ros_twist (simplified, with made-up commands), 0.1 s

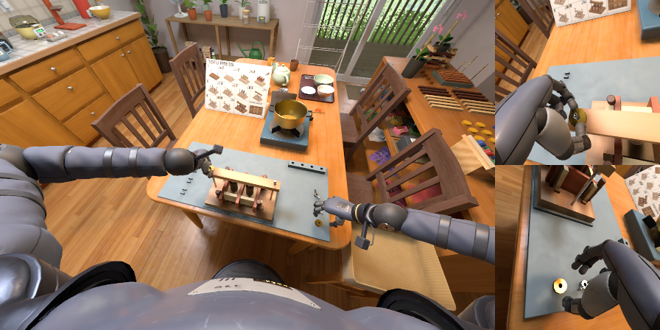R 357 -271 70, -1 0 -100, 64 76 -1, 45, tips 15 17 124, 23 77 125, 6 77 125, -10 40 66, -21 39 59. L 477 178 173, 4 -24 -97, -94 -34 5, 12, tips 18 -27 107, 18 -64 108, 6 -44 64, -10 -42 57, -22 -41 52. Base. Camera 123 6 701, 59 5 -81, 8 -100 0

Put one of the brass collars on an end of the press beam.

right_twist: {linear: {x: 0.000, y: 0.000, z: 0.000}, angular: {x: 0.00, y: 0.00, z: 0.00}}
right_gripper: {position: 0.045}
right_thumb: {thumb_x: 0.000, thumb_y: 0.000, thumb_z: 0.000}
right_index: {index_x: 0.000, index_y: 0.000, index_z: 0.000}
right_middle: {middle_x: 0.000, middle_y: 0.000, middle_z: 0.000}
right_ring: {ring_x: 0.000, ring_y: 0.000, ring_z: 0.000}
right_little: {little_x: 0.000, little_y: 0.000, little_z: 0.000}
left_twist: {linear: {x: 0.004, y: 0.000, z: -0.014}, angular: {x: 0.00, y: 0.00, z: 0.00}}
left_gripper: {position: 0.000}
left_thumb: {thumb_x: 0.000, thumb_y: 0.000, thumb_z: 0.000}
left_index: {index_x: 0.004, index_y: 0.011, index_z: -0.003}
left_middle: {middle_x: 0.000, middle_y: 0.000, middle_z: 0.000}
left_ring: {ring_x: -0.009, ring_y: -0.012, ring_z: -0.011}
left_little: {little_x: 0.000, little_y: 0.000, little_z: 0.000}
cmd_vel: {linear: {x: 0.000, y: 0.000}, angular: {z: 0.00}}
